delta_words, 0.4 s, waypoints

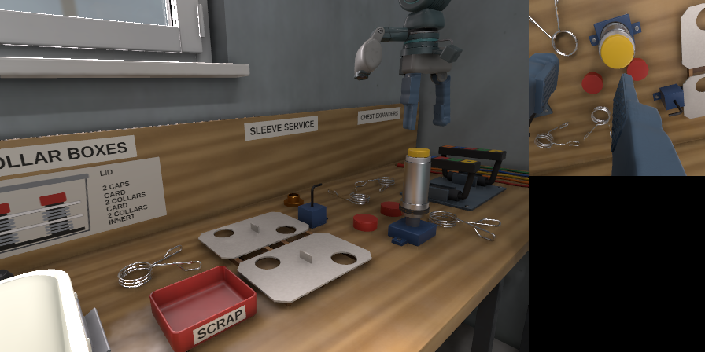R 309 70 658, -3 100 0, -100 -3 -9, 55. Camera 1099, -1 25 97, 100 4 0

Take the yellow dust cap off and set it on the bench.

R left 17 up 9 near 22 cw 13 tipleft 1
